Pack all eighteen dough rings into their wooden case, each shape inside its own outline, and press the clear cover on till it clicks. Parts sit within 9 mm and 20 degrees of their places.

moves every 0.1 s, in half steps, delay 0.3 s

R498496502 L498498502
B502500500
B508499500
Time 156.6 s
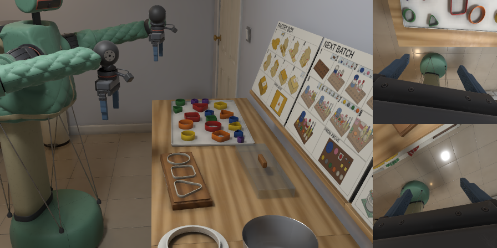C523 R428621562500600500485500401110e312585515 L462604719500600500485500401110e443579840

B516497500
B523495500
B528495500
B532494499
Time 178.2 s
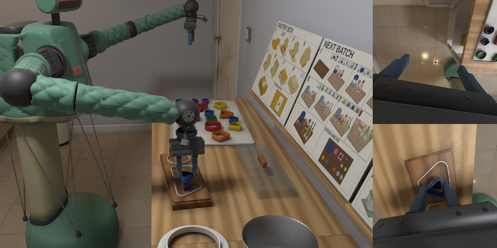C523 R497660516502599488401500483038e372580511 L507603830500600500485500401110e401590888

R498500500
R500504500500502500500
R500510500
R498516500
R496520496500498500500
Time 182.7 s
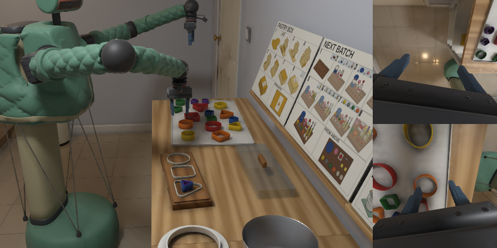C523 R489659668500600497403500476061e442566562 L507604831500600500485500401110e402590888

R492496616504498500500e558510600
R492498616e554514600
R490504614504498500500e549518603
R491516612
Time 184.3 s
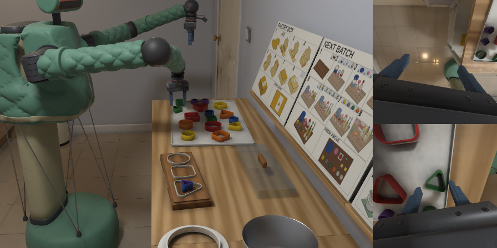C523 R486669724500600500404500473061e465572606 L506603831500600500485500401110e402589888

R498518500
R498508498
hold
hold
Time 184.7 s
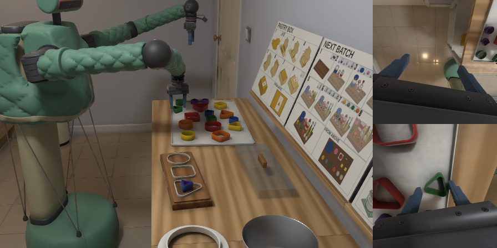C523 R487674723500600500404500473061e466576606 L507603830500600500485500401110e402589888

R498498498500500500478
hold
hold
hold
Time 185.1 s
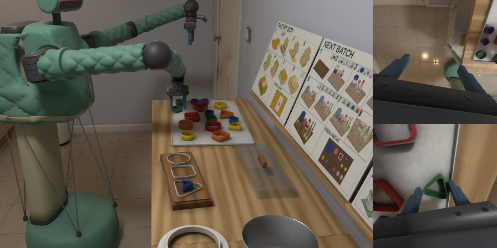C523 R487675723500600500404500473061e466576606 L506603831500600500485500401110e402589888

R496492498
R496476498
R498454496e496476500
R499426478
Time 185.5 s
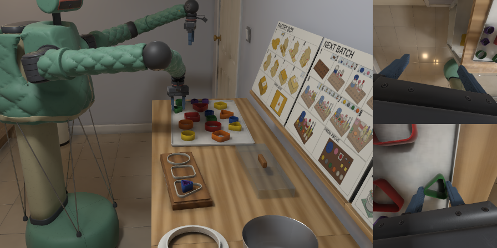C523 R487675723500600500404500473048e466576606 L507604831500600500485500401110e402589888

R501414456
R503426422
R503458396500502502500
R506478380e460496405
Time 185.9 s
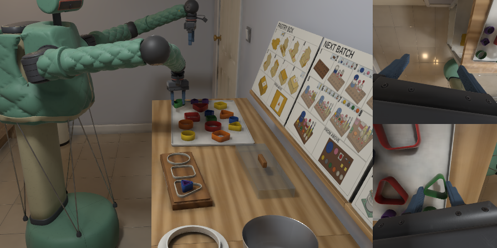C523 R487664720500600500404500473048e464570604 L507604831500600500485500401110e402590888

R504492378e456500405
R504498382500502500500e456508413
R504498382e452510415
R504496382e447508416
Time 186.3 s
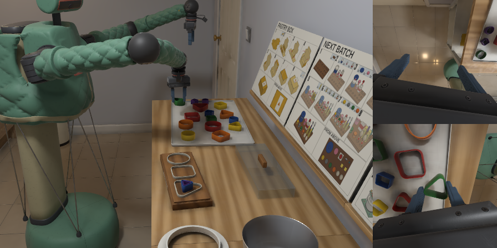C523 R488656699500600500403500474048e456565585 L507603830500600500485500401110e402589888

R504496382498502500500e447510422
R504498382e445514424
R504498380500502500500e439514424
R504498378500502500500e437514428
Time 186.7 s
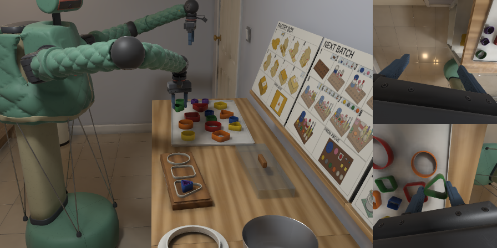C523 R489656671500600500403500475048e440566560 L506603831500600500485500401110e401589888

R504498378e436514434
R504498380e436516438
R504496384500502500500e438516444
R506496380e435516446
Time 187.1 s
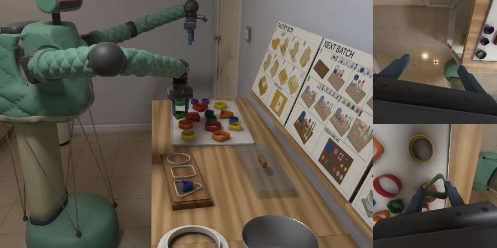C523 R490657649500600500403500477048e429567547 L507603830500600500485500401110e402589888

R504498380498502500500e439520452
R504500382498502500500e443520458
R504498380e441516460
R504496380500502500500e442514464
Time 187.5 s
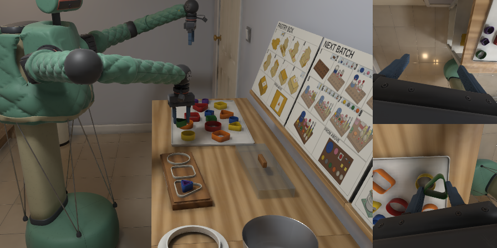C523 R492656622500600500403500478048e410571530 L506603830500600500485500401110e401589888

R504496378e446516468
R504498380e452520473
R504498382498502500500e455516477
R504498382e461514481
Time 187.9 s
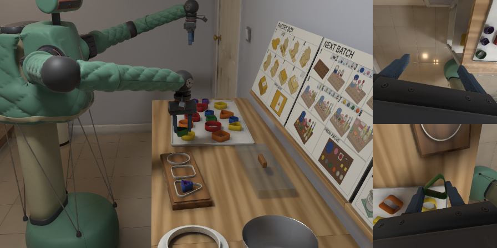C523 R493656600500600500402500479048e398573523 L507603830500600500485500401110e401589888

R504498378500502500500e459514481
R504498382500502500500e469514486
R504498382e473514488
R504498380498502498500e477512490
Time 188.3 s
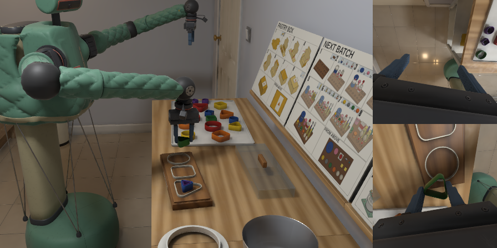C523 R494656572499600500402499480048e383577515 L507603830500600500485500401110e401590888

R504498380e480508493
R504496382500502500500
R504498380
R506502382
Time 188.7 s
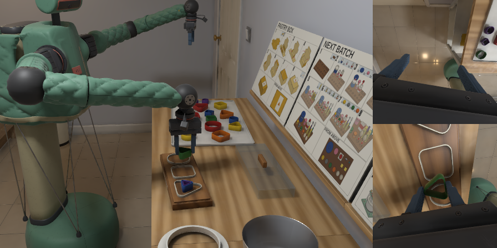C523 R495657550500600500402500481048e377579513 L507603830500600500485500401110e401590888

R505506388498502500500
R501514420e512506503
R499520450e514500505
R499512478e516498505
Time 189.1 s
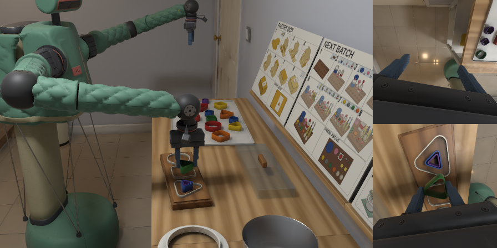C523 R497657525499600501402499482048e372582511 L506603830500600500485500401110e401590888

Re514500505
hold
R498498502
hold
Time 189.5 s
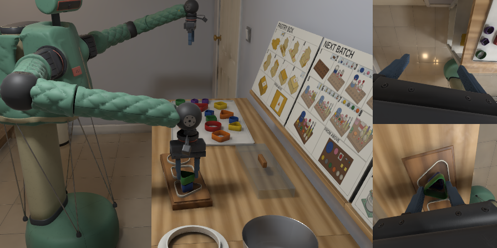C523 R497660516500600500402500483048e372582511 L507603830500600500485500401110e402590888

R498502500
R498506500500502498500
R498510500
R498514500
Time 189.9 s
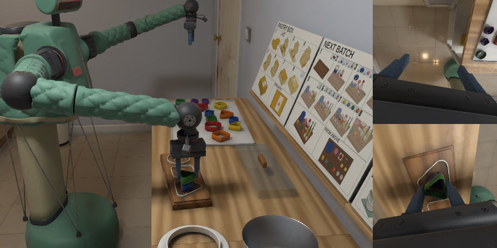C523 R497660516499600500402499483048e372582511 L507603830500600500485500401110e402590888

R498520500
R498522500
R498522500
R498518500
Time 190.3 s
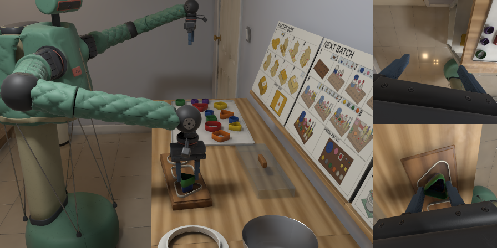C523 R497664516500600500401500484048e372583511 L506603830500600500485500401110e402590888

R498510500
R498504500500500500510
R498500502500500500508
hold
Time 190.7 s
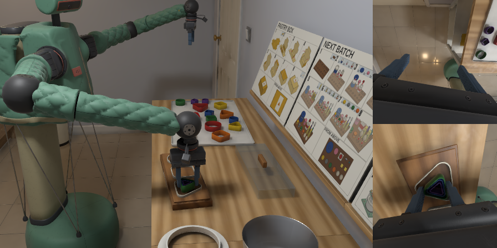C523 R497668516500600500401500484048e373585511 L507603830500600500485500401110e402590888

hold
R498494500
R498478500
R502458506
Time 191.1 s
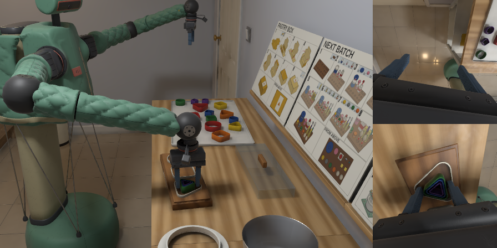C523 R497669516500600500401500484056e373585511 L506603830500600500485500401110e402590888

R513452539
R529458576500500500515e551476517
R539474601
R541486607
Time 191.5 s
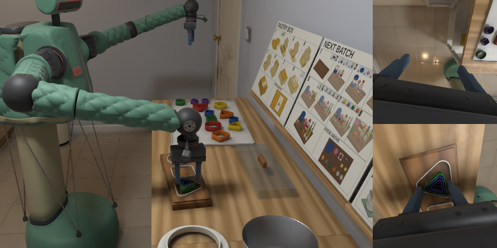C523 R498663519500600500401500484056e374584511 L506603830500600500485500401110e402590888

R539496609
R541496607500502500500e578486533
R541496607e578488535
R541496607e582490539
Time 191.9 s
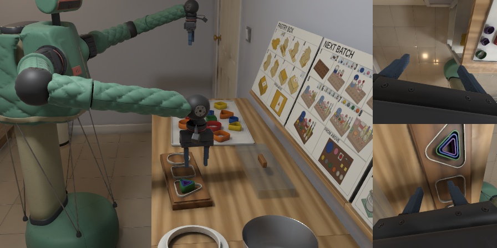C523 R506660537500600499401500484056e382580514 L507604830500600500485500401110e402590888

R541498609e579494541
R539498605e581492545
R539498607e583494550
R541498607e583494554
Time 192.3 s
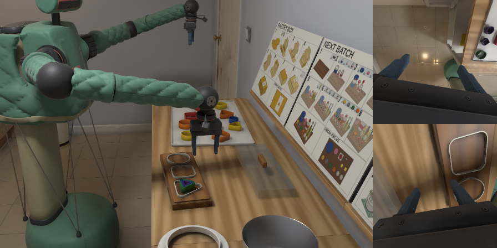C523 R515659560500600499401500485071e395577521 L507603830500600500485500401110e401589888

R541498607e584498558
R541496607e580498559
R541496605502502498500e580498563
R541498607
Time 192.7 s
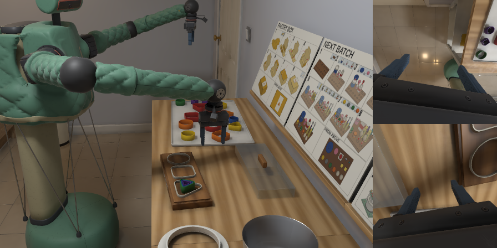C523 R524660583500600499401499484071e410575529 L507604831500600500485500401110e401590888

R539498605
R539498605500500500500
R541496605
R541496605e577506585
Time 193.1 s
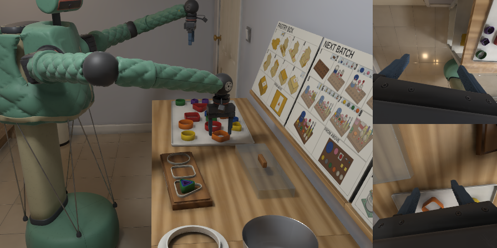C523 R534660608500600500401500485071e428574544 L507604831500600500485500401110e401590888

R539496605e574506589
R539496605500502498500e570510591
R539500607e568516595
R539502603e566518599
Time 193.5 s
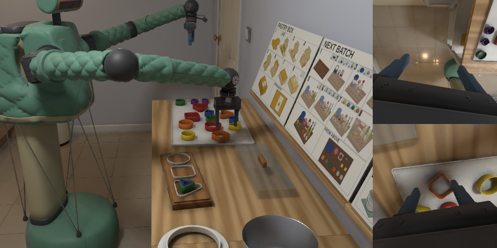C523 R542659628499600500401499486071e439574555 L507604831500600500485500401110e401589888

R538516599e562528598
R536530593e556536596
R524540562
R510538529
